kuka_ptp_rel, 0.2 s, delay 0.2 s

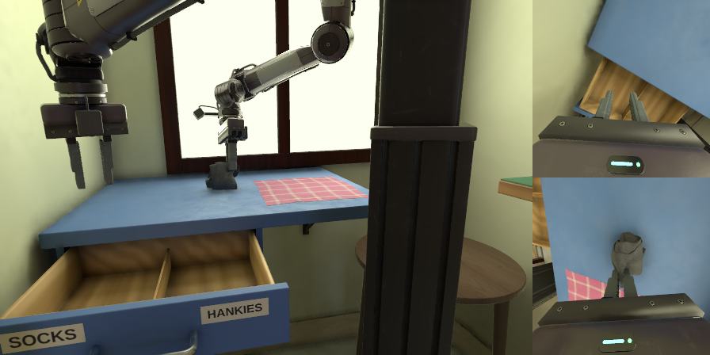R joints 2 18 -4 74 -83 -55 29, 346 -202 800, -16 28 -95, 75 -59 -30, 7. L joints -18 3 -3 103 -23 -79 0, 361 179 842, 8 -4 -100, -45 -89 0, 30. Torso joints 895. Base. Camera -121 486 941, 45 -87 -21, -89 -46 -3

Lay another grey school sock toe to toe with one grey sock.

R: PTP_REL {A1 2.09, A2 0.02, A3 -0.73, A4 -4.12, A5 0.49, A6 0.91, A7 -3.07}
R: GRIP(31.4)
L: PTP_REL {A1 -0.13, A2 0.12, A3 -0.16, A4 0.12, A5 0.09, A6 0.07, A7 0.10}
